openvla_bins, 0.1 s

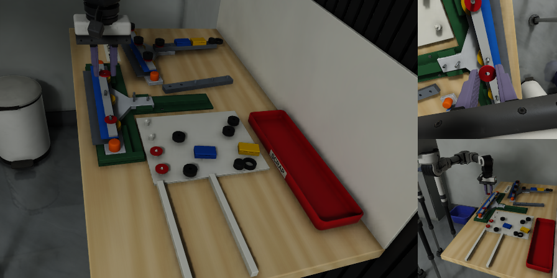R -237 -157 815, -14 77 62, -94 9 -33, 26. Base. Camera 536, 15 -76 -64

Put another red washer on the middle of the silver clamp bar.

127 132 132 128 128 128 44 128 128 128
